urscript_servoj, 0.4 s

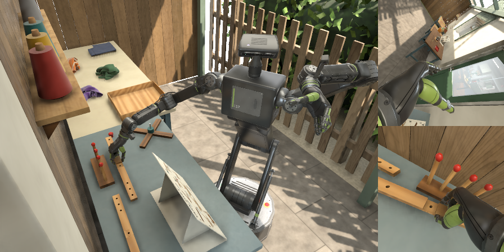R joints 22 54 -12 71 47 -53 30, 535 -550 53, 10 15 -98, 85 -53 1, 14, tips 15 30 124, 15 74 125, 6 44 63, -10 41 57, -22 41 52. L joints 5 129 30 117 -112 63 0, 488 333 648, 97 -26 -2, -24 -91 33, 96, tips 15 12 123, 21 -106 124, 4 -106 125, -13 -107 122, -28 -104 102. Torso joints 454. Base. Camera 1276 405 1151, -67 -43 -60, -53 85 -2
servoj([0.3893, 0.9505, -0.2170, 1.2331, 0.8191, -0.9234, 0.5182]) # right
rq_move(217) # right
set_thumb([0.015, 0.030, 0.124]) # right
set_index([0.015, 0.074, 0.125]) # right
set_middle([0.006, 0.044, 0.063]) # right
set_ring([-0.010, 0.041, 0.057]) # right
set_little([-0.022, 0.041, 0.052]) # right
servoj([0.0816, 2.2501, 0.5224, 2.0479, -1.9540, 1.0976, 0.0056]) # left
rq_move(0) # left
set_thumb([0.015, 0.012, 0.123]) # left
set_index([0.021, -0.106, 0.124]) # left
set_middle([0.004, -0.106, 0.125]) # left
set_ring([-0.013, -0.107, 0.122]) # left
set_little([-0.028, -0.104, 0.102]) # left
set_torso([0.454])
set_base([0.000, 0.000, 0.0000])

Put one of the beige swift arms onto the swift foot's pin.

servoj([-0.1387, 1.1063, 0.1433, 1.6134, 0.7674, -0.9769, 0.8860]) # right
rq_move(255) # right
set_thumb([0.021, 0.071, 0.103]) # right
set_index([0.022, 0.030, 0.105]) # right
set_middle([0.006, 0.045, 0.062]) # right
set_ring([-0.010, 0.042, 0.056]) # right
set_little([-0.022, 0.042, 0.051]) # right
servoj([0.0793, 2.2495, 0.5213, 2.0483, -1.9566, 1.0964, 0.0072]) # left
set_base([0.000, 0.000, 0.0001])
